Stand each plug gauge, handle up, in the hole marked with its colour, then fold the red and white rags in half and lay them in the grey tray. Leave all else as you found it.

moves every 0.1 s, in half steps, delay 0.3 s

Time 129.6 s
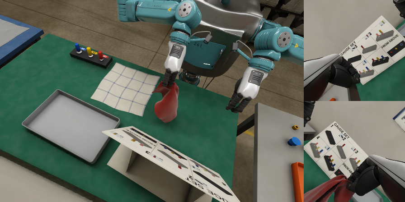C557 R527606338495599486465486408002t515530624i521544623m505549624e486584414 L579606318495599486535515592000t515456624i521446625m504449625e662580352

hold
hold
hold
hold
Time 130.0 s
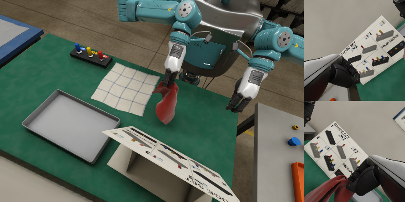C557 R527606338495599486465486408002t515530624i521544623m505549624e486584414 L579606318495599486535515592000t515456624i521446625m504449625e662580352

hold
hold
hold
hold
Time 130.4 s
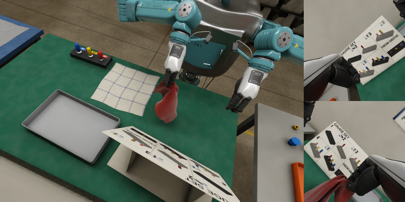C557 R527606338495599486465486408002t515530624i521544623m505549624e486584414 L579606318495599486535515592000t515456624i521446625m504449625e662580352

hold
hold
hold
hold
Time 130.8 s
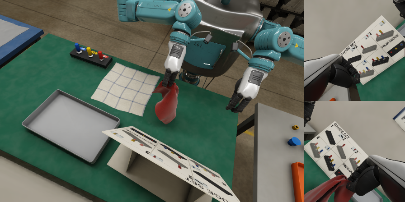C557 R527606338495599486465486408002t515530624i521544623m505549624e486584414 L579606318495599486535515592000t515456624i521446625m504449625e662580352

hold
hold
hold
hold
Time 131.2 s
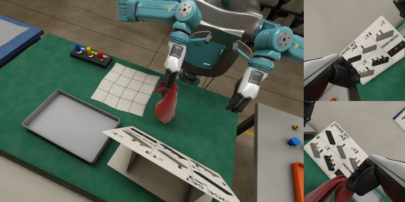C557 R527606338495599486465486408002t515530624i521544623m505549624e486584414 L579606318495599486535515592000t515456624i521446625m504449625e662580352

hold
hold
hold
hold
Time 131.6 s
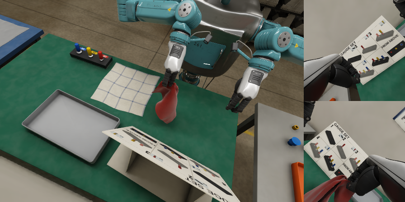C557 R527606338495599486465486408002t515530624i521544623m505549624e486584414 L579606318495599486535515592000t515456624i521446625m504449625e662580352

hold
hold
hold
hold
